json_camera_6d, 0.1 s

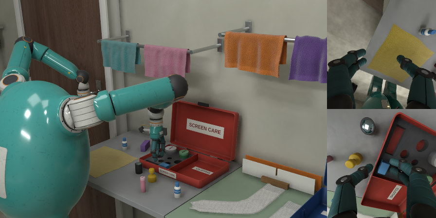R -26 206 1856, 3 95 31, 31 -31 90, 37, tips 0 -28 145, 12 26 147, -12 27 147. L -382 70 2086, 4 95 32, 96 4 -26, 70, tips 0 44 146, 12 -43 147, -12 -43 147. Base. Camera 846, -4 -95 -31
{"right": {"position": [-0.026, 0.206, 1.856], "rotation": [-0.951, -0.064, 0.301, 0.306, -0.308, 0.901], "gripper": 0.037, "thumb": [0.000, -0.028, 0.145], "index": [0.012, 0.026, 0.147], "middle": [-0.012, 0.027, 0.147]}, "left": {"position": [-0.382, 0.070, 2.086], "rotation": [0.262, -0.315, 0.912, 0.964, 0.043, -0.262], "gripper": 0.070, "thumb": [0.000, 0.044, 0.146], "index": [0.012, -0.043, 0.147], "middle": [-0.012, -0.043, 0.147]}, "base": [0.000, 0.000, 0.000]}

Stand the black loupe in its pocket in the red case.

{"right": {"position": [-0.037, 0.206, 1.856], "rotation": [-0.987, -0.018, 0.161, 0.158, -0.313, 0.936], "gripper": 0.038, "thumb": [0.000, -0.029, 0.145], "index": [0.012, 0.027, 0.147], "middle": [-0.012, 0.027, 0.146]}, "left": {"position": [-0.382, 0.071, 2.086], "rotation": [0.262, -0.315, 0.912, 0.964, 0.043, -0.262], "gripper": 0.070, "thumb": [0.000, 0.045, 0.146], "index": [0.012, -0.043, 0.147], "middle": [-0.012, -0.043, 0.147]}, "base": [0.000, 0.000, 0.000]}
